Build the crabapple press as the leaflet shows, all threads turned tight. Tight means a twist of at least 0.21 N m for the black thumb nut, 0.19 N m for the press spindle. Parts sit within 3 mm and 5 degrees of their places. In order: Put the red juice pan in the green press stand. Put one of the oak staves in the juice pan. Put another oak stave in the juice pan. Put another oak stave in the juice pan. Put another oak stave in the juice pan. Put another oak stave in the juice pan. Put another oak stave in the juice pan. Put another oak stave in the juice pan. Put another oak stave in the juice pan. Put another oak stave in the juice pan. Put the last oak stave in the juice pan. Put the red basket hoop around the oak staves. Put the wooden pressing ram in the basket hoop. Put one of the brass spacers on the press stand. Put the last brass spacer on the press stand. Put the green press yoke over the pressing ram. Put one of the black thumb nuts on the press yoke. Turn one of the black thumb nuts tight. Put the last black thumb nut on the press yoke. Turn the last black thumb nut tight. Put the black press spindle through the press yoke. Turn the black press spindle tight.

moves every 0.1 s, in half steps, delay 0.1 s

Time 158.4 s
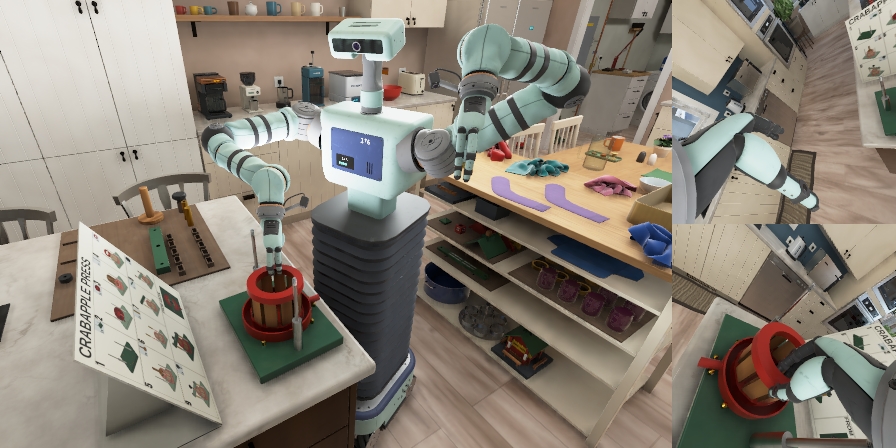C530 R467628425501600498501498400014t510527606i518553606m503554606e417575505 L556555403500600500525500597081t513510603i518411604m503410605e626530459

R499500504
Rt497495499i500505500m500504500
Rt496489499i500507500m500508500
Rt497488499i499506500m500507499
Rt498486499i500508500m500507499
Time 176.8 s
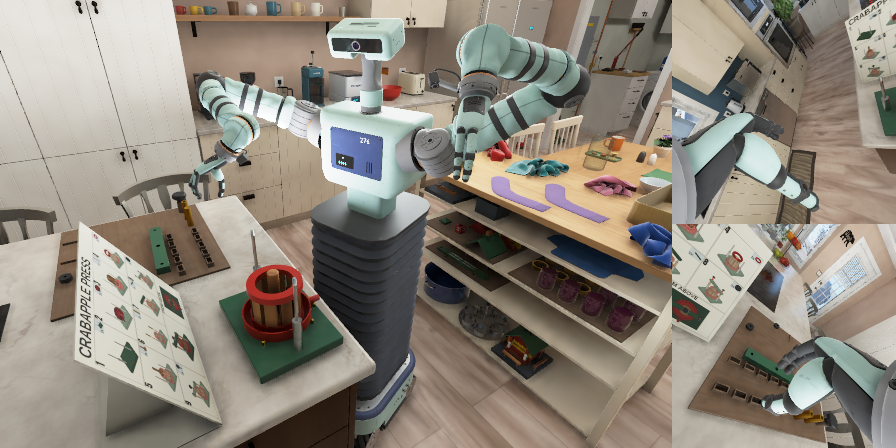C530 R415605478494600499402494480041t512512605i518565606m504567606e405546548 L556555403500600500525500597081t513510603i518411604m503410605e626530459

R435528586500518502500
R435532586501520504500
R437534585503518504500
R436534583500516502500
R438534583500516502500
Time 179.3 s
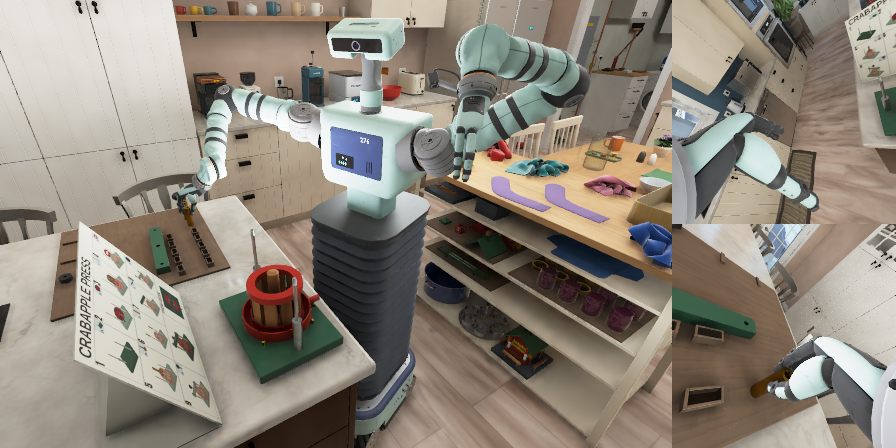C530 R375645528489599503404489524013t515529605i519554606m503554606e407561582 L556555403500600500525500597081t513510603i518411604m503410605e626530459

Rt501519494i499490497
Rt500519494
Rt498520493
Rt497520493
hold
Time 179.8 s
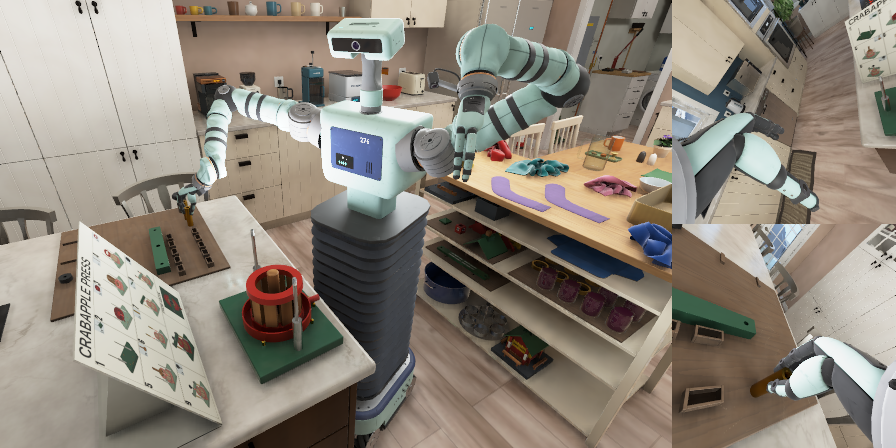C530 R375644528489599503404489524011t514530606i518554606m503553606e407561582 L556555403500600500525500597081t513510603i518411604m503410605e626530459

hold
hold
hold
R502498500
hold
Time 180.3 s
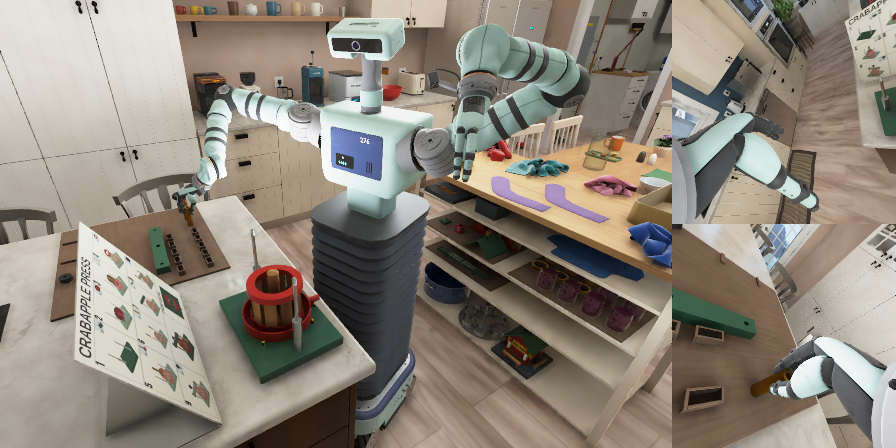C530 R375644528489599503404489524011t510530605i519553606m503554607e407561582 L556555403500600500525500597081t513510603i518411604m503410605e626530459

hold
hold
R502480502
R502462500
R505440495500492500500
R512424486500484500500
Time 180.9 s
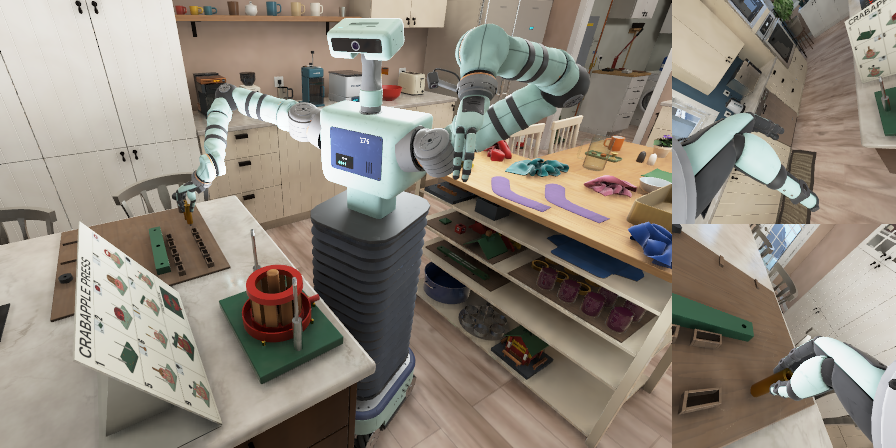C530 R375642528490599503404489524011t510530605i519553606m503554607e408559584 L555555403500600500525500597081t513510603i518411604m503410605e626530459

R526424463500478500500
R540432440500474500500
R547444424500476500500e487488466
R549456415500480500500e479488443
R551464413500484500500e475494433
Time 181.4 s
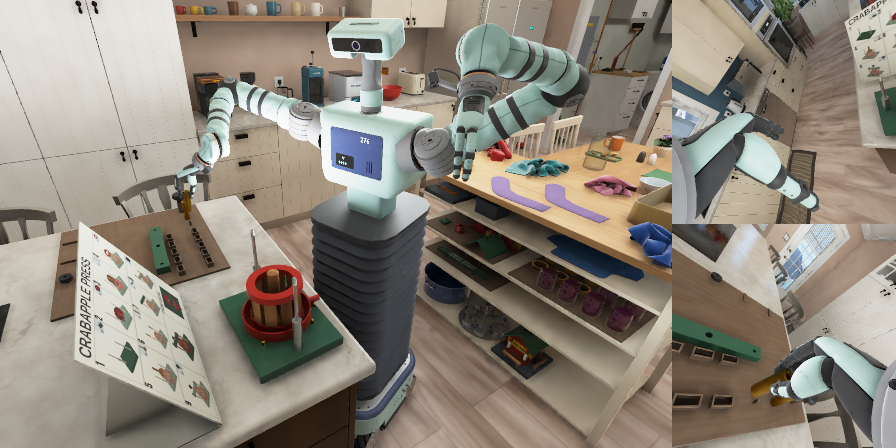C530 R382624518489599501401489507011t510530605i519553606m503554607e409554584 L556555403500600500525500597081t513510603i518411604m503410605e626530459

R553468413500484500500e476498427
R553470413498482500500e481496422
R553472413498480500500
R555472414500478500500
R555472414500478500500
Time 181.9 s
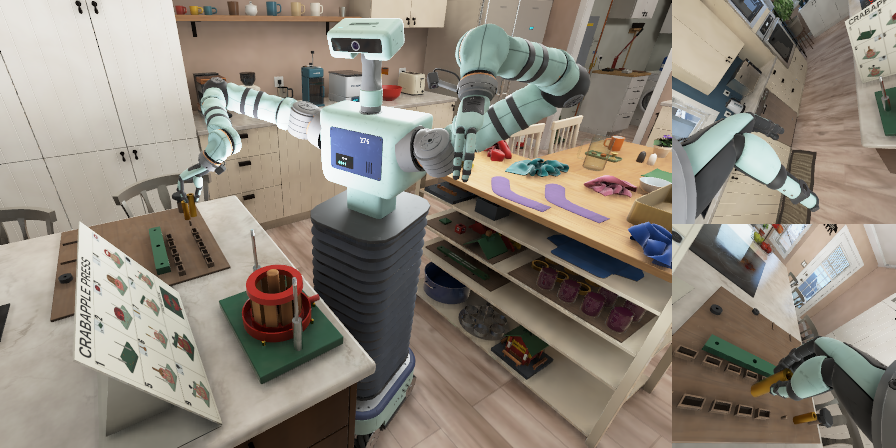C530 R397615491489599499401489488011t510530605i519553606m503554607e404553563 L555555403500600500525500597081t513510603i518411604m503410605e626530459

R557472414498480500500
R557472416498480500500
R558472418498478498500
R558472418498478498500
R560472420498480500500
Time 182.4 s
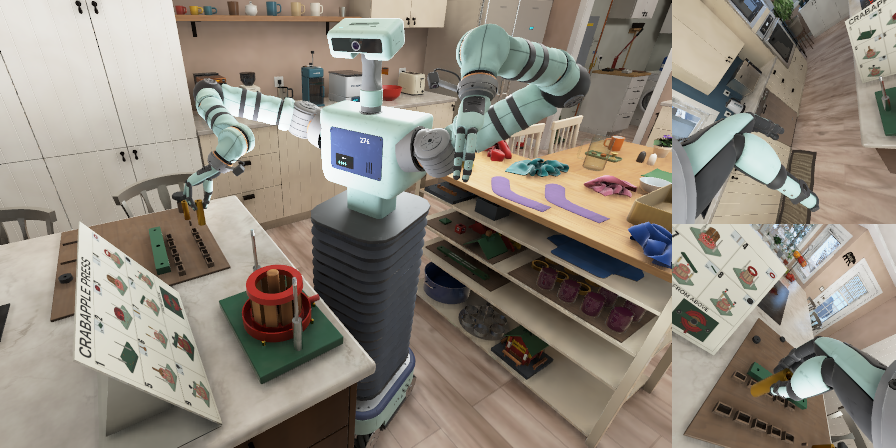C530 R412609467489599497406489468011t510530605i519553606m503554607e405551540 L556555403500600500525500597081t513510603i518411604m503410605e626530459

R563472421498480500500
R565472423500478500500
R565472423500478500500
R565472425498478500500
R566472427498478498500
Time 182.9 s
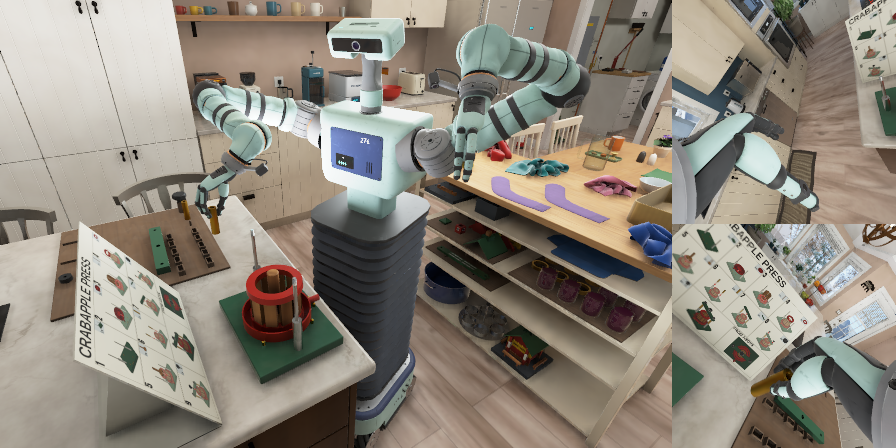C530 R430602444490599496414489450011t510530605i519553606m503554607e412549519 L556555403500600500525500597081t513510603i518411604m503410605e626530459

R568472426498480498500
R568472428498480500500
R568472428496478501500
R570472430496478501500
R571472432498480500500
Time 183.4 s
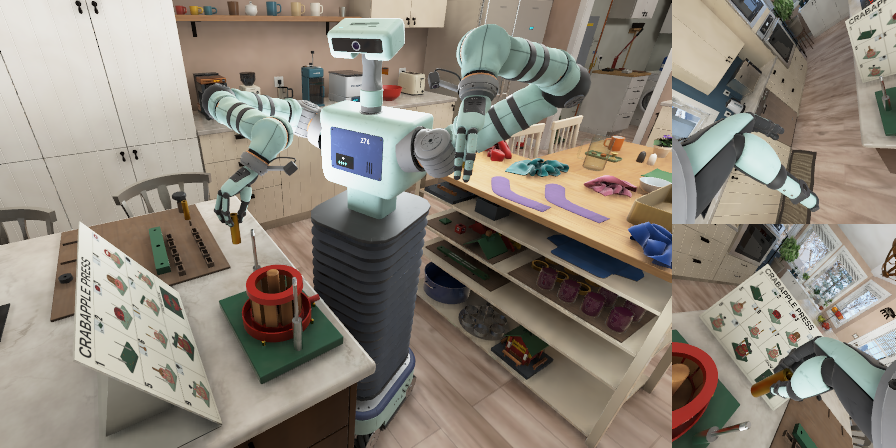C530 R449595423491599493425489434011t510530605i519553606m503554607e425549502 L556555402500600500525500597081t513510603i518411604m503410605e626530459

R570472430498480498500
R570472430498482498500
R570474430498484500500
R570476430496484501500
R569482432496482501500
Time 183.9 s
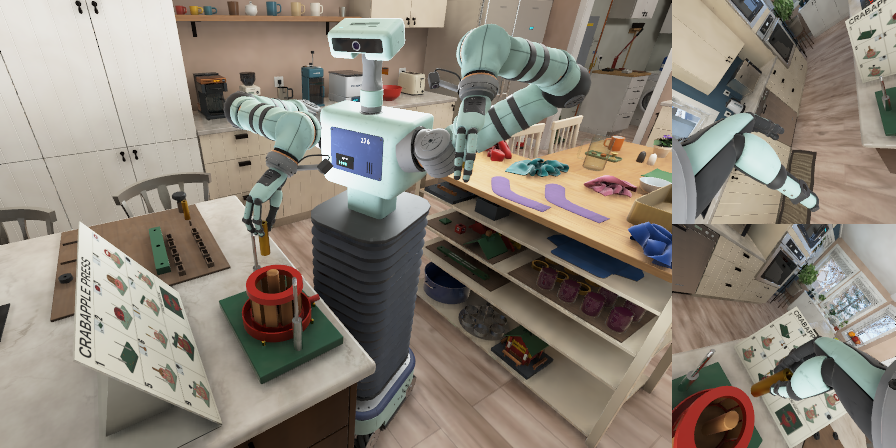C530 R469589403493599493438490422011t510530605i519553606m503554607e444551487 L556555402500600500525500597081t513510603i518411604m503410605e626530459

R558492442496478501500
R545502457496476501500
R522512478498482498500
R503516493498490498500
R496508501
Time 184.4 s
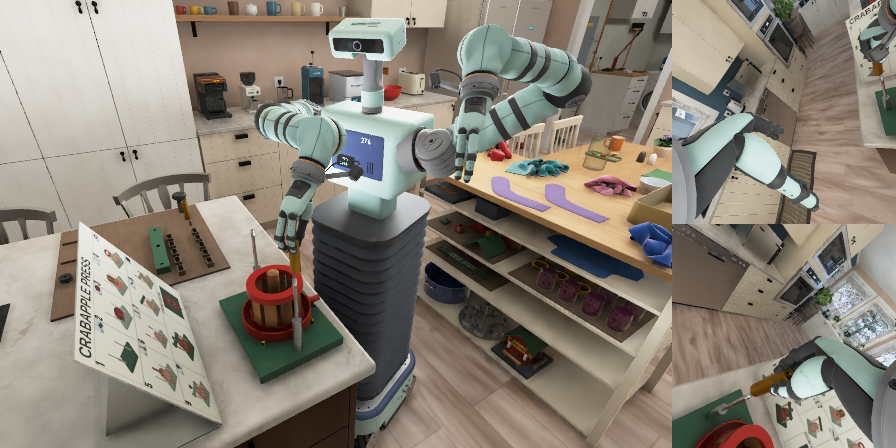C530 R484589389495599491453489412011t510530605i519553606m503554607e462556480 L556555402500600500525500597081t513510603i518411604m503410605e626530459

R497500505
hold
R501496504
hold
R499502504503498504500
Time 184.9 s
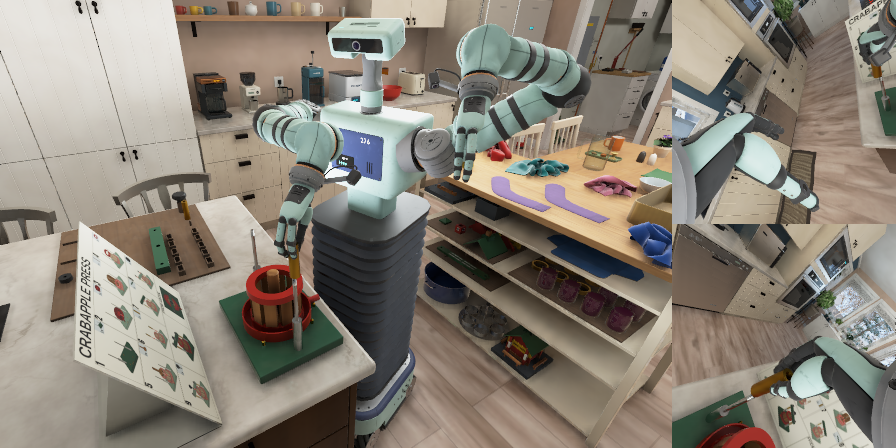C530 R484591388495599490454489412011t510530605i519553606m503554607e461557480 L556555403500600500525500597081t513510603i518411604m503410605e626530459

R497506507505496507500
R497512507
R499518506502500502500
R499526506
R499534504
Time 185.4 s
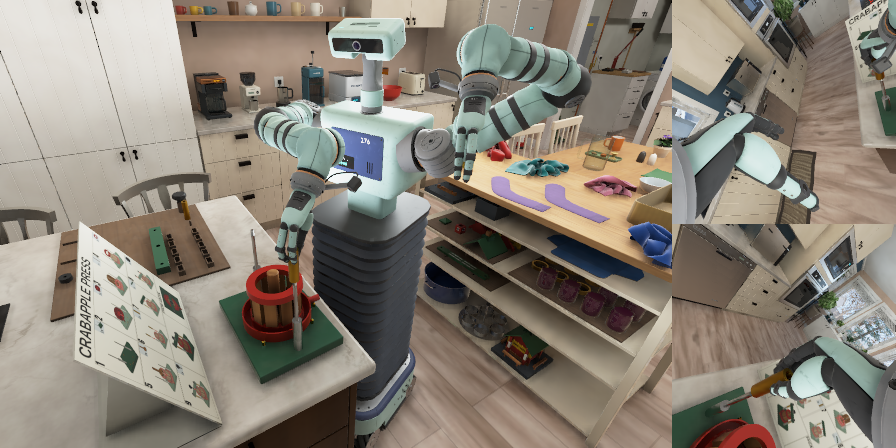C530 R483595389492599493456490411011t510530605i519553606m503554607e461558480 L556555403500600500525500597081t513510603i518411604m503410605e626530459

R499552504
R501566504
R501572504
R501570504e504532497
R499556504e504518499
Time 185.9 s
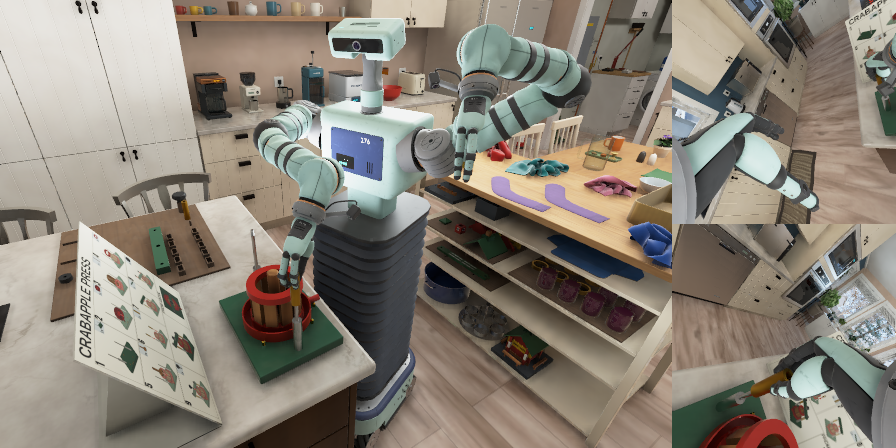C530 R483611389492599493456490411011t509530605i519553606m503554607e460567479 L556555403500600500525500597081t513510603i518411604m503410605e626530459

R499538504e506508499
R501516504e508500499
R501500504e504500501
hold
hold
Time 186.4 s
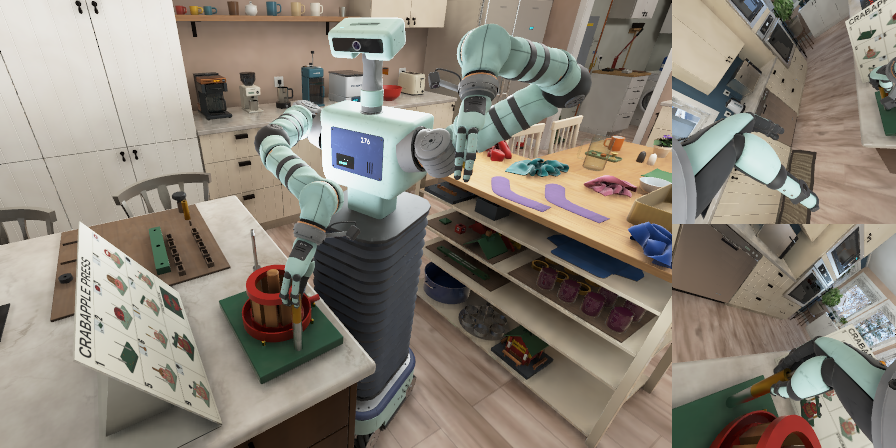C530 R483620389492599493456490411011t509531605i519553606m503554607e461569479 L556555403500600500525500597081t513510603i518411604m503410605e626530459

Rt498493500i500506500m500506500
Rt499491500m500507500
Rt500492499i499506499m500507499
Rt500491499i499507499m500508499
Rt499491499i500507500m500507500
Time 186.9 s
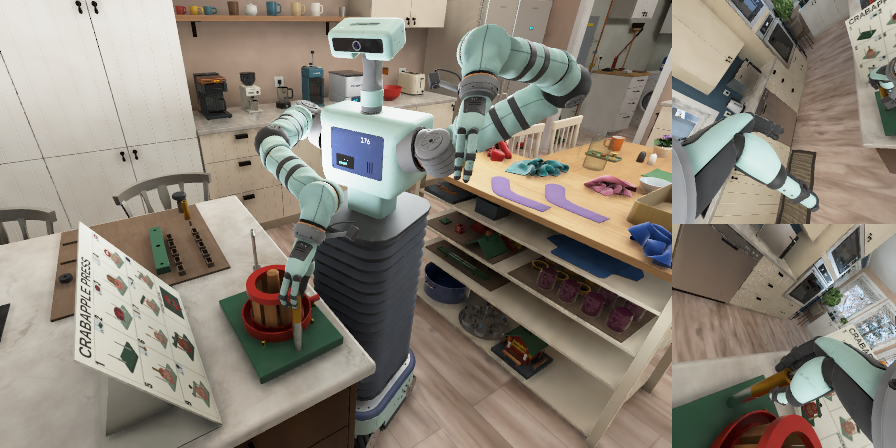C530 R483620389492599493456490411023t508524605i518558606m503560607e461569479 L556555402500600500525500597081t513510603i518411604m503410605e626530459

Rt498495499i500505500m500504499
hold
Rt500501500
Rt500501500
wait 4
R499496506
hold
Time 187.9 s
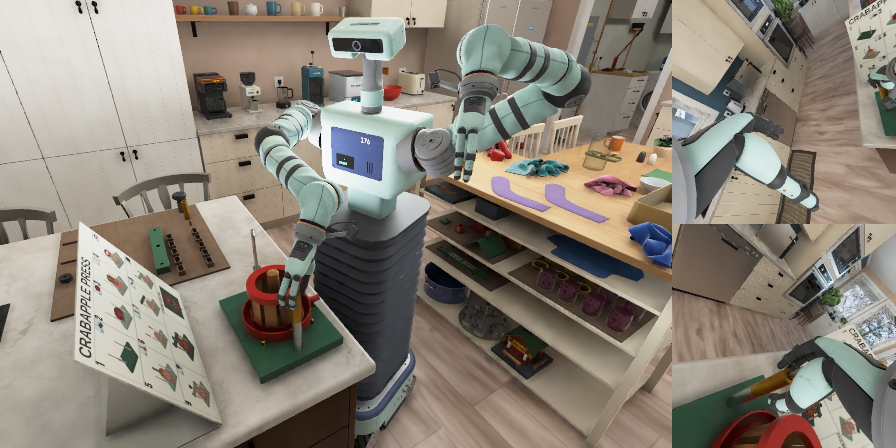C530 R483620389492599493456490411034t507518604i518565605m503566605e461569479 L556555403500600500525500597081t513510603i518411604m503410605e626530459

hold
hold
R498478502t506494500i500502500
R498458502
R499434504
R497416507500502500500
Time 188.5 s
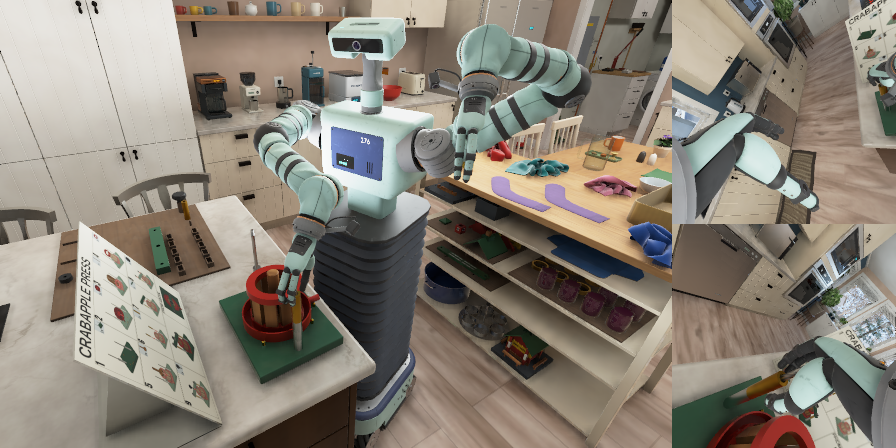C530 R483616389492599493456490411039t511515604i518566605m503566605e460567479 L556555402500600500525500597081t513510603i518411604m503410605e626530459

R491412518500512500500
R480418532498524500500
R460440556498530500500e463446519
R441462576500530500500
R433480588500526500500
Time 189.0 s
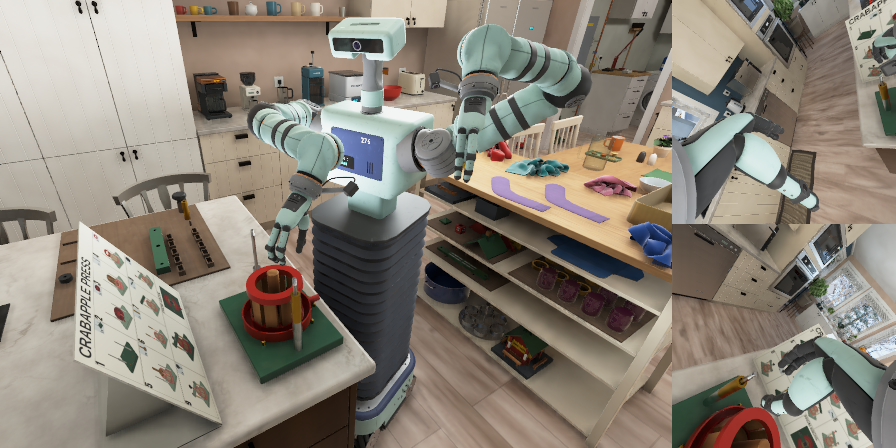C530 R479596396491599493443489418041t513512604i518566605m503566605e455554482 L556555402500600500525500597081t513510603i518411604m503410605e626530459

R430492593500522500500
R430500593502522500500
R434504592502522500500
R434506592502524500500
R431506590502524500500
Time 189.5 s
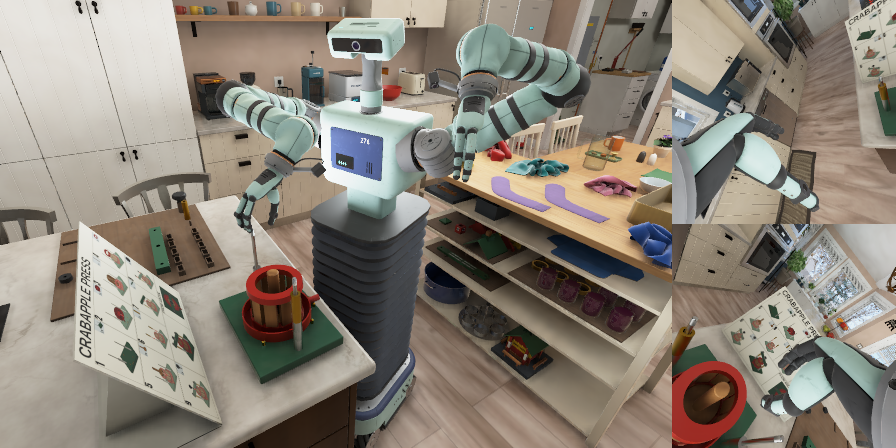C530 R462594417490599494429488431041t513512604i518566605m503566605e434544496 L556555403500600500525500597081t513510603i518411604m503410605e626530459

R431506590502524500500
R432510592502526500500
R432512592502526500500
R431512590502526500500
R433512590502526500500
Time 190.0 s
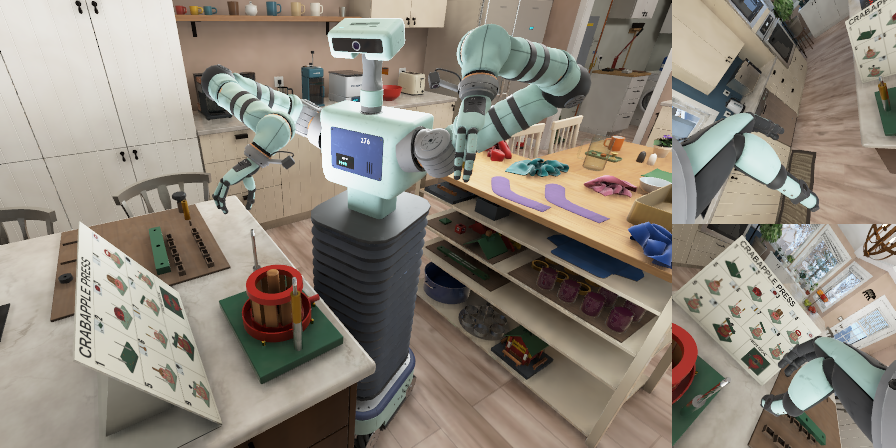C530 R442596443489599496414488450041t513512604i518566605m503566605e421537514 L556555403500600500525500597081t513510603i518411604m503410605e626530459

R434514592502524500500
R432518592502524500500
R431520590502526500500e469510573
R433520590502526500500e471516575
R433522590500524500500
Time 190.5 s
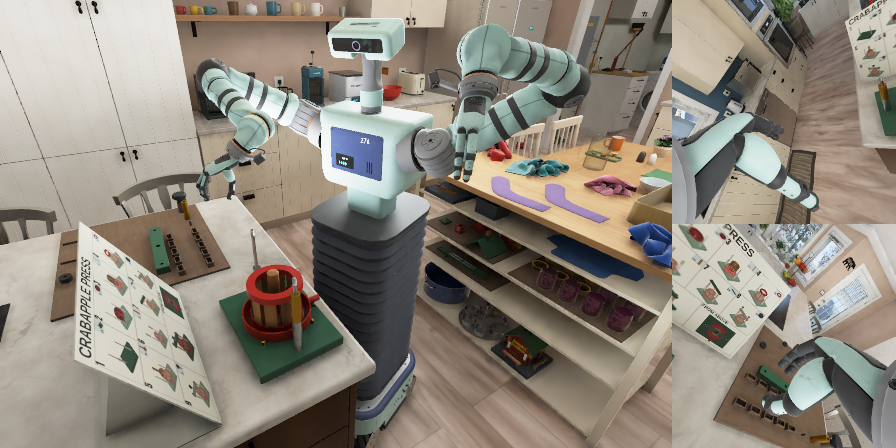C530 R425600464489599498406489469041t513512604i518566605m503566605e412536534 L556555403500600500525500597081t513510603i518411604m503410605e626530459

R433524590500524500500
R435526589502524502500
R437526587502524502500
R437526585500526500500
R437528585500526500500
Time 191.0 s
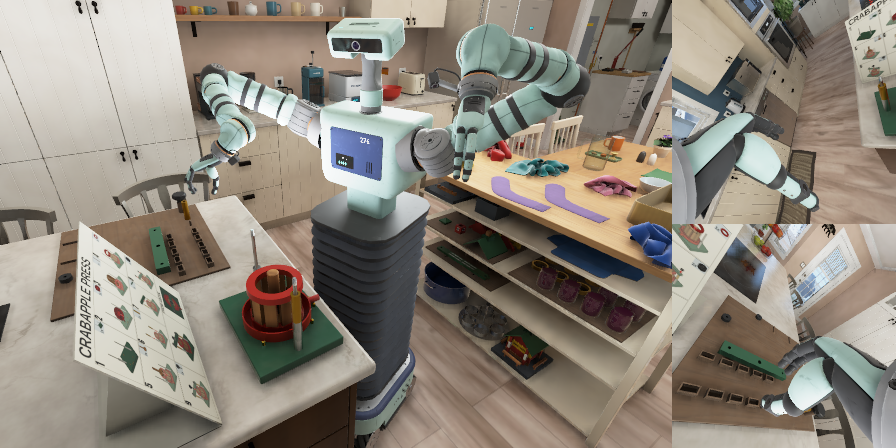C530 R405608490488599501401488493041t513512604i518566605m503566605e407542557 L556555403500600500525500597081t513510603i518411604m503410605e626530459

R437528585500524500500
R437528587500522502500
R437528585500522502500
R437530585500522500500
R438532583500520500500
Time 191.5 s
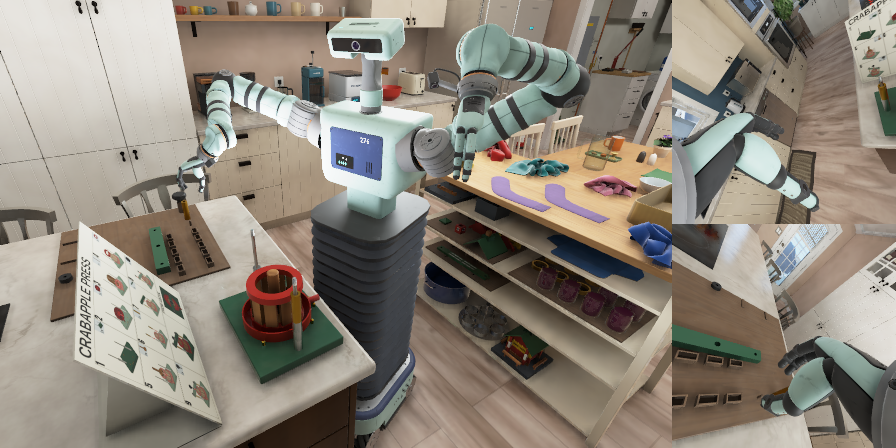C530 R388616514489599503402489516041t513512604i518566605m503566605e409549579 L556555403500600500525500597081t513510603i518411604m503410605e626530459

R440538582500520502500
R443544578498522502500
R448554571498526502500
R458562559500528500500
R474562535500524500500
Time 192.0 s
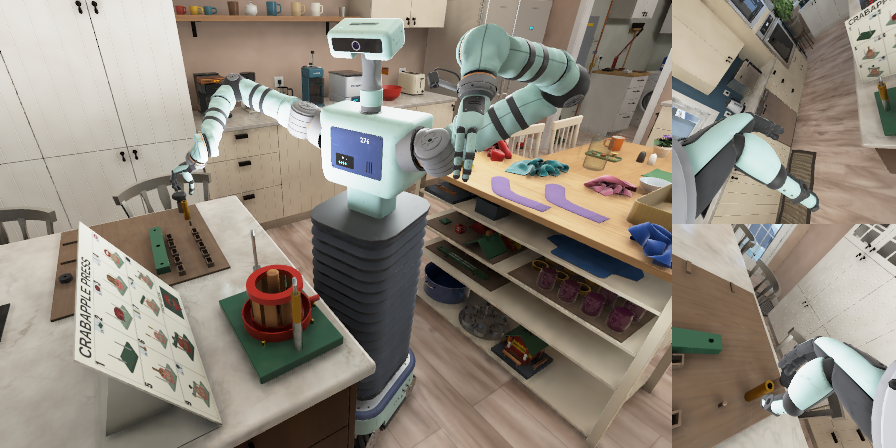C530 R371629535490599504408489536041t513512604i518566605m503566605e413553589 L556555403500600500525500597081t513510603i518411604m503410605e626530459

R488558514500518502500
R498548502e482508467
R502536500
R504516499
R504502501
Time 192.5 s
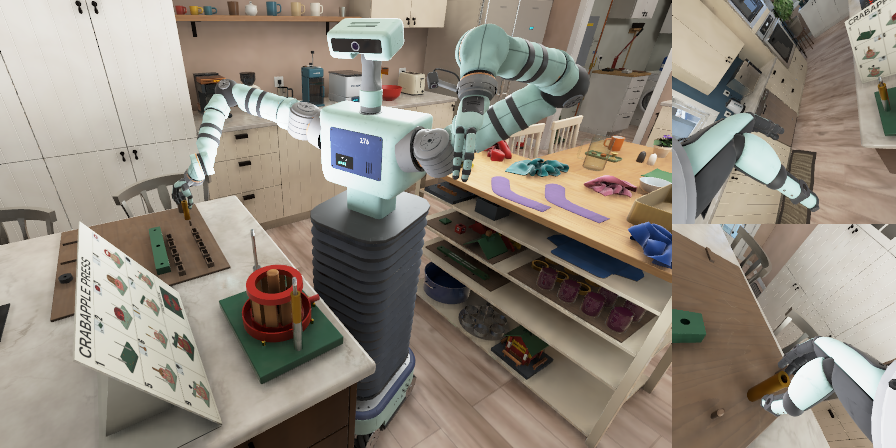C530 R367644540490599506413489548041t513512604i518566605m503566605e408556582 L555555403500600500525500597081t513510603i518411604m503410605e626530459

hold
hold
hold
hold
R502496498
hold
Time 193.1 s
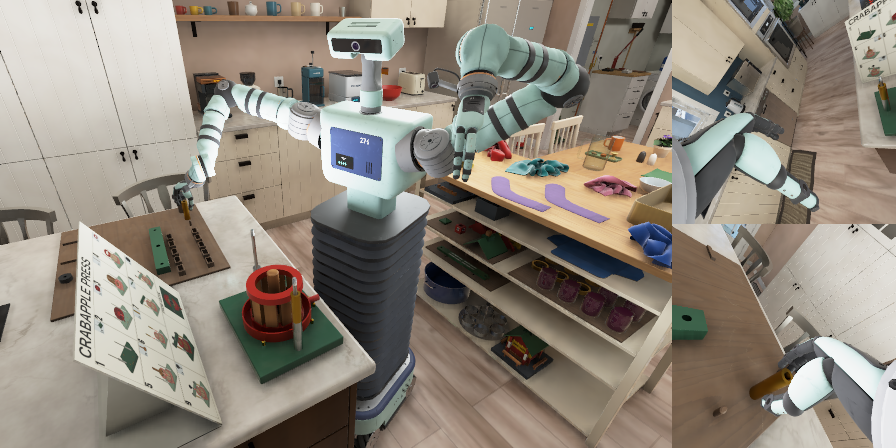C530 R367645540490599506413489548041t513512604i518566605m503566605e408557582 L556555403500600500525500597081t513510603i518411604m503410605e626530459

hold
R502498500
hold
hold
Rt501512501i500494501m500493501
R502496502t500511501i501494501
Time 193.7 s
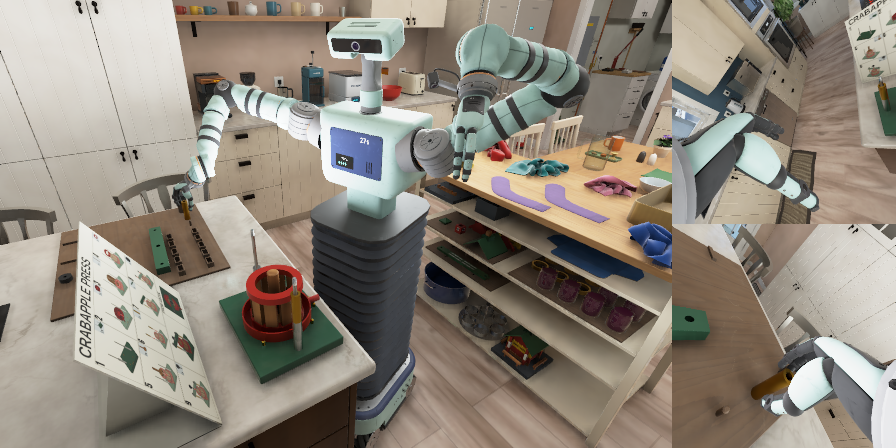C530 R368645539490599506413489548041t513512604i518566605m503566605e408557581 L556555403500600500525500597081t513510603i518411604m503410605e626530459

Rt500511501m500493501
Rt501513499i501493500m500492499
Rt502514499i500493500m500491499
Ri500492500m500491499
Rt501512497i499492499m501491498
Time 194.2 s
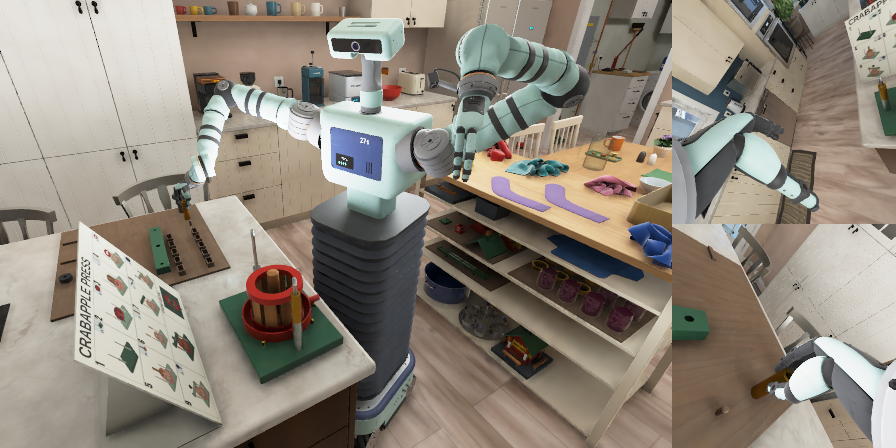C530 R368645539490599506413489548013t515529605i519556606m503555606e408557581 L556555403500600500525500597081t513510603i518411604m503410605e626530459

Rt501517494i499491498m501490497
Rt499519494i499489497
Rt498519493i499490497
Rt496520493
hold
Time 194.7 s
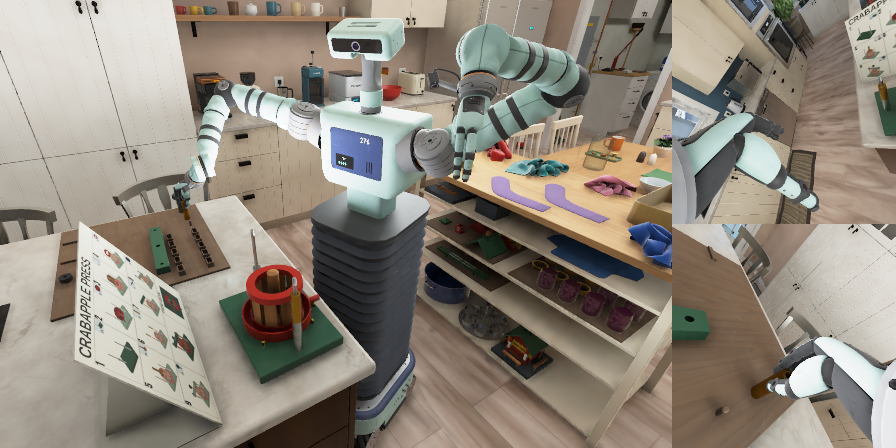C530 R368645539490599506413489548010t516531605i519553606m503554607e408557581 L556555403500600500525500597081t513510603i518411604m503410605e626530459

hold
hold
R500482502
R500462502
R504442499500492500500
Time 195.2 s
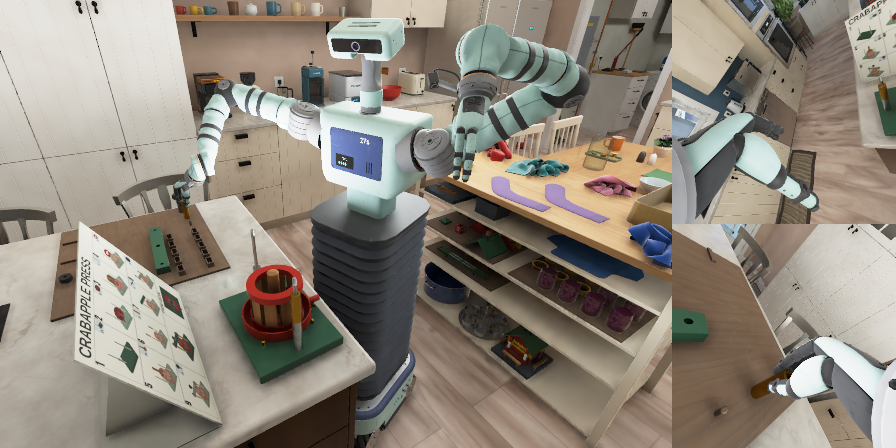C530 R368642539490599505413489548010t513531606i519553606m503555607e408556582 L555555403500600500525500597081t513510603i518411604m503410605e626530459

R511430492500484500500
R525426473500476500500
R542428453500470500500
R553438437500470500500
R560448428500474500500
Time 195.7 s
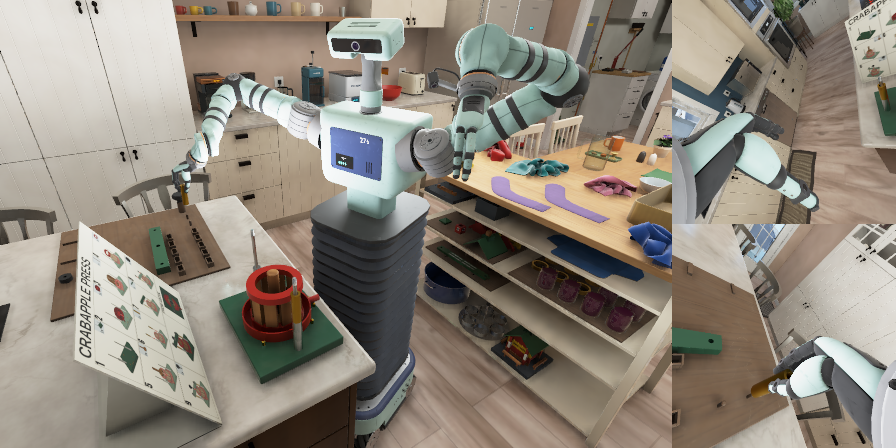C530 R373626534489599504406489533010t513531606i519553606m503555607e413552590 L556555403500600500525500597081t513510603i518411604m503410605e626530459

R561456425500478500500
R563460423500480500500
R565464423500478498500
R565466423500476498500e483476440
R565466423498474500500e486474436
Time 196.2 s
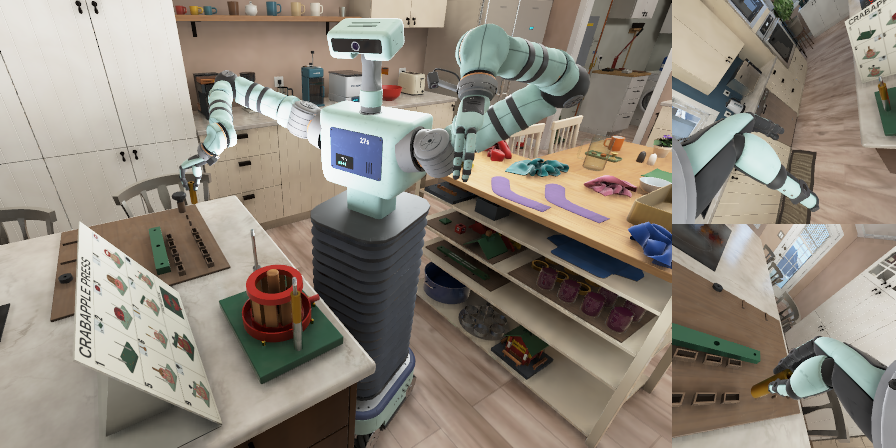C530 R391614511489599501401489509010t513531606i519553606m503555607e409549580 L555555403500600500525500597081t513510603i518411604m503410605e626530459

R567466424498474500500e489474433
R567466424500474500500
R565466425500474500500
R565466423500474498500
R563464423498474498500
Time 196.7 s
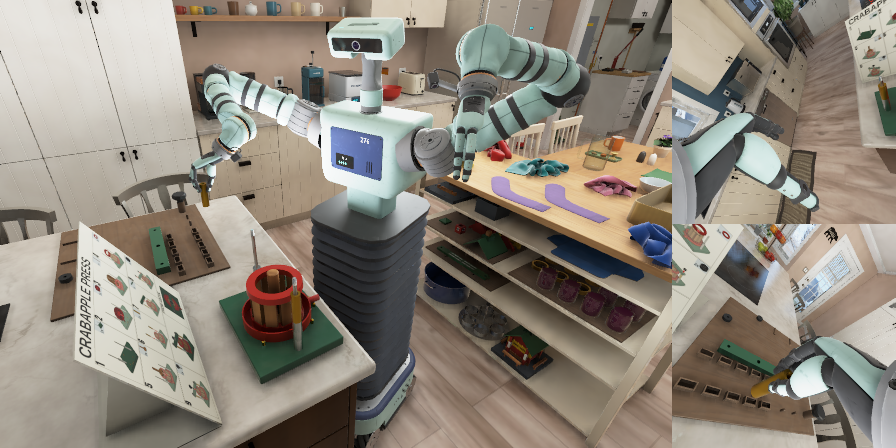C530 R409606489488599498402488484010t513531606i519553606m503555607e407542560 L556555403500600500525500597081t513510603i518411604m503410605e626530459

R563464425498474498500
R566466427500474500500
R565466425498474500500
R563466423498474500500
R563466425498476498500
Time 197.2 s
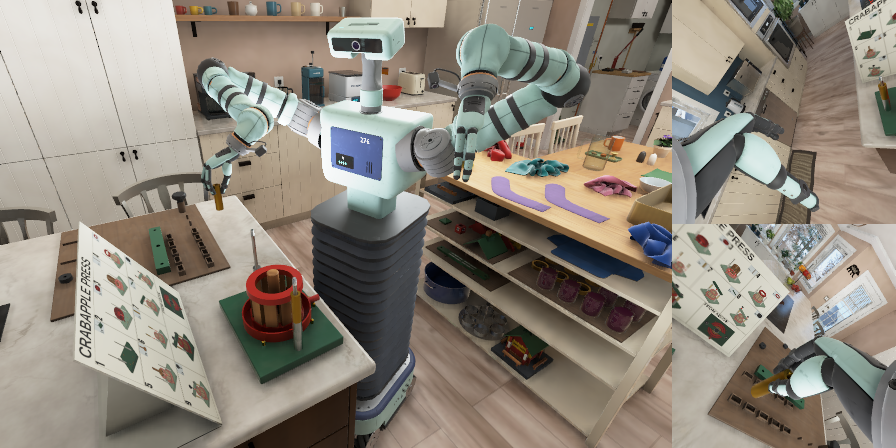C530 R426597468489599495409488461010t513531606i519553606m503555607e411536540 L556555403500600500525500597081t513510603i518411604m503410605e626530459

R563466425498478498500
R563466425498480500500
R565468425498480500500
R565472423498478500500
R561476425498474500500
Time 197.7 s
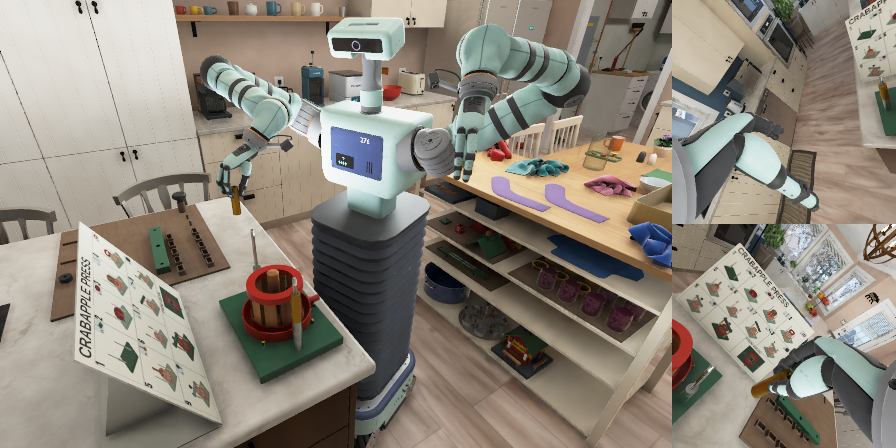C530 R444589446490599494419489443010t513531606i519553606m503555607e419533521 L556555403500600500525500597081t513510603i518411604m503410605e626530459

R546488442498472498500
R530502464498474498500
R513512483498482498500
R502516498498490500500
R498510502
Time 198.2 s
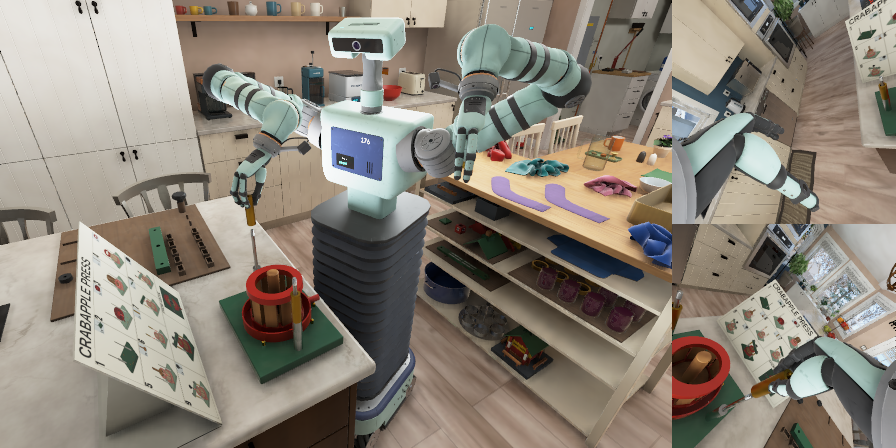C530 R454589434492599492432489428010t513531606i519553606m503555607e424537510 L556555402500600500525500597081t513510603i518411604m503410605e626530459

R499502504
hold
hold
hold
hold
R497496505
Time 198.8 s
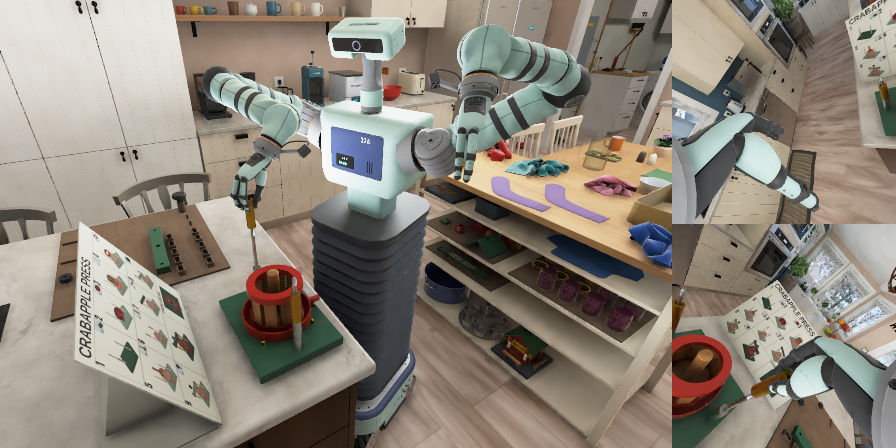C530 R454591434492599491433488427010t513531606i519553606m503555607e423538510 L556555402500600500525500597081t513510603i518411604m503410605e626530459

R495498507
hold
hold
hold
R504500501502496502500
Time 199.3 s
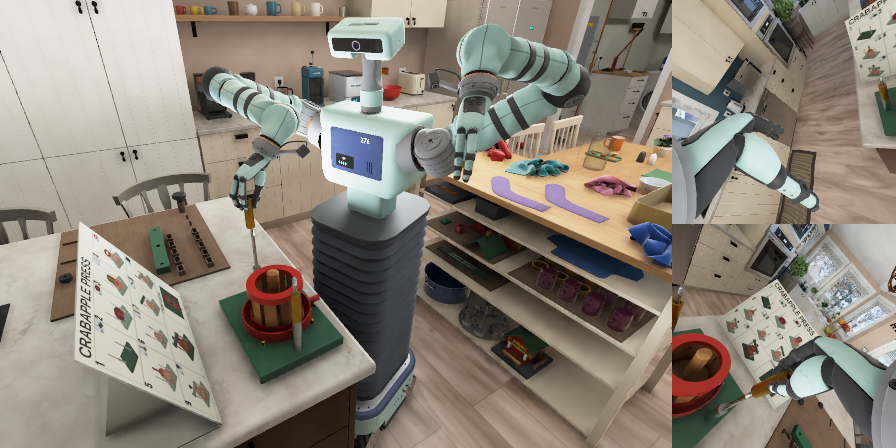C530 R454591434492599491433488427010t513531606i519553606m503555607e423538511 L556555403500600500525500597081t513510603i518411604m503410605e626530459

R506504499507492505500
R504510501
R502516502502498502500
R501524504
R499534504
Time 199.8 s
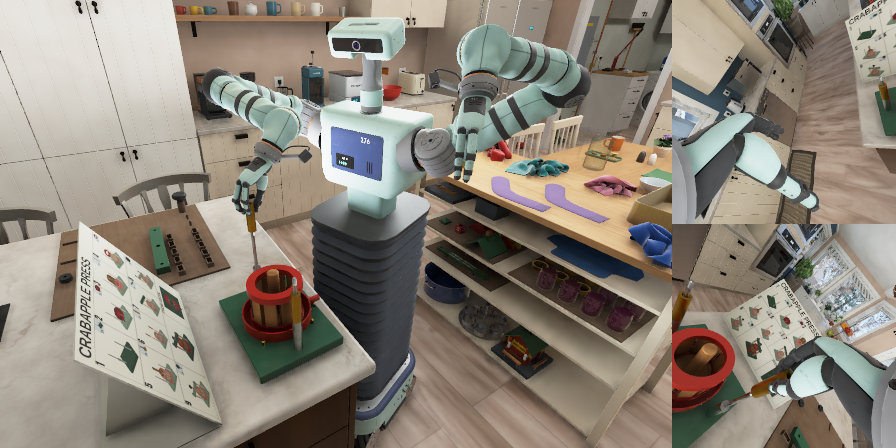C530 R455594434490599494436489424010t513531606i519553606m503555607e423540509 L556555402500600500525500597081t513510603i518411604m503410605e626530459

R499552504
R501568504e491548483
R501574504
R498572502
R501558504
